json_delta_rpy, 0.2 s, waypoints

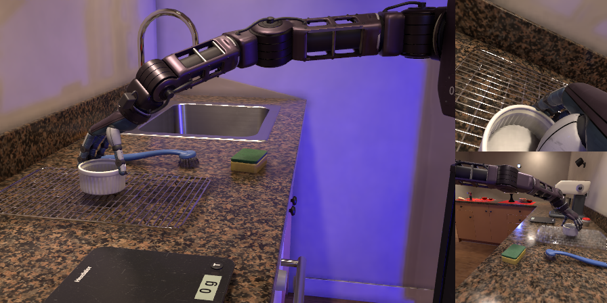R 682 -410 71, 23 13 -97, 50 -87 0, 81, tips 12 -10 103, 17 88 104, 3 87 106, -11 83 103, -23 80 90. Camera 1009 491 376, -55 -79 -28, -82 57 1

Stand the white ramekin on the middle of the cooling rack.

{"arm": {"position": {"x": -0.1, "y": 0.1, "z": -8.2}, "grip": 0.87, "thumb": {"thumb_x": 0.0, "thumb_y": 25.0, "thumb_z": 4.0}, "index": {"index_x": -0.4, "index_y": -15.9, "index_z": 3.5}, "middle": {"middle_x": 0.2, "middle_y": -7.7, "middle_z": 0.7}, "ring": {"ring_x": 0.8, "ring_y": -2.9, "ring_z": 0.6}, "little": {"little_x": -0.2, "little_y": 1.3, "little_z": -0.1}}}
